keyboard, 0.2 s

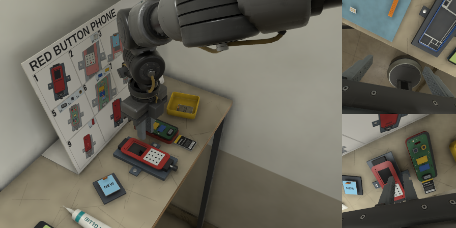R -40 590 559, 0 100 1, 61 -1 79, 19. L -183 537 33, 0 100 0, 26 0 96, 110. Base. Camera 654, 3 69 73, 100 -4 0

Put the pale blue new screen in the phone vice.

R> a23 s38 e5
